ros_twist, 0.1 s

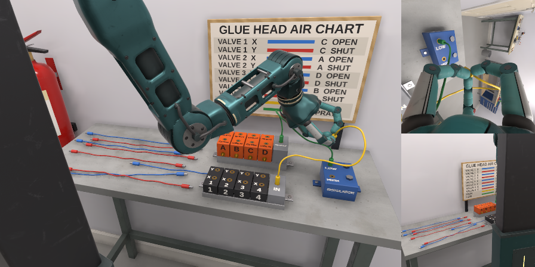R 495 -300 165, 24 -73 -64, -37 -68 64, 7, tips 0 -5 132, 12 7 136, -14 8 138. Base. Camera -194 -362 534, 72 50 -48, 54 -84 -5

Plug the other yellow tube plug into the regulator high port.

twist: {linear: {x: 0.003, y: -0.067, z: -0.203}, angular: {x: 0.37, y: 0.75, z: -0.13}}
gripper: {position: 0.000}
thumb: {thumb_x: 0.000, thumb_y: 0.000, thumb_z: 0.000}
index: {index_x: 0.000, index_y: 0.000, index_z: 0.000}
middle: {middle_x: 0.000, middle_y: 0.000, middle_z: 0.000}
cmd_vel: {linear: {x: 0.000, y: 0.000}, angular: {z: 0.00}}
